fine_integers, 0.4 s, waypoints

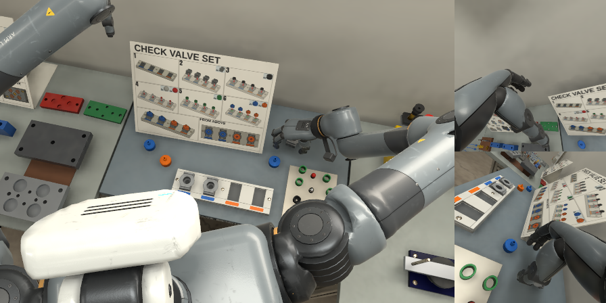R 437 -354 64, 0 0 -100, 55 84 0, 56, tips 17 10 124, 27 83 125, 6 83 125, -13 40 66. L 624 47 506, 0 0 -100, -100 0 0, 96, tips 17 13 122, 29 -106 123, 6 -107 125, -18 -107 121. Camera 24 -73 1032, 41 -9 -91, -21 -98 0
43708,-35433,6427,-8963,-30109,-80,5646,1683,1017,12367,2686,8330,12516,560,8296,12505,-1312,4032,6639,62440,4722,50600,-22214,22213,2,9600,1693,1265,12196,2906,-10598,12349,560,-10691,12459,-1799,-10699,12100

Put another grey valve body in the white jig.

48510,-38856,4604,-9901,-29768,-40,5644,1689,1028,12369,2666,8314,12515,560,8278,12502,-1331,4007,6574,62448,4706,50611,-22206,22224,4,9600,1693,1265,12196,2906,-10598,12349,560,-10691,12459,-1799,-10699,12100
